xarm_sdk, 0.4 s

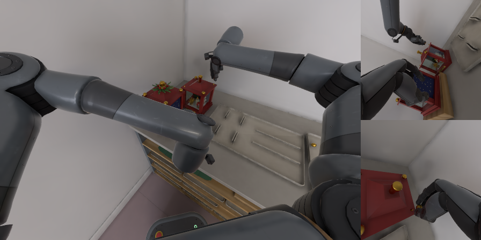R 715 -316 201, -2 -14 -99, 99 -10 -1, 9, tips 17 33 124, 24 58 125, 6 59 125, -13 42 59. L 457 -85 146, 61 21 -76, -74 48 -46, 17, tips 17 -23 124, 25 -69 125, 6 -44 75, -13 -40 67. Base. Camera 130 -14 518, 68 -13 -72, -18 -98 0
right.set_servo_cartesian([715.0, -316.0, 200.5, -179.5, 8.0, 84.1])
right.set_gripper_position(83)
right.move_thumb(17.1, 32.6, 123.7)
right.move_index(24.5, 57.9, 124.8)
right.move_middle(5.6, 58.9, 124.6)
right.move_ring(-13.5, 42.3, 58.5)
left.set_servo_cartesian([457.2, -84.8, 145.7, -148.7, 27.0, -107.7])
left.set_gripper_position(148)
left.move_thumb(17.0, -23.1, 123.8)
left.move_index(25.5, -68.7, 124.7)
left.move_middle(5.6, -43.8, 75.2)
left.move_ring(-13.1, -40.4, 66.8)
base.move(0.0, 0.0, 0.0)

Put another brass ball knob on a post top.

right.set_servo_cartesian([716.6, -315.7, 187.2, -179.6, 7.6, 85.1])
right.set_gripper_position(0)
right.move_thumb(17.0, 41.5, 121.7)
right.move_index(24.5, 55.0, 124.4)
right.move_middle(5.6, 53.2, 122.2)
right.move_ring(-13.5, 42.3, 56.5)
left.set_servo_cartesian([456.6, -85.5, 145.7, -148.7, 27.0, -107.7])
left.set_gripper_position(147)
left.move_thumb(17.1, -23.1, 123.0)
left.move_index(25.3, -68.9, 124.7)
left.move_middle(5.6, -43.8, 75.3)
left.move_ring(-13.2, -39.7, 66.4)
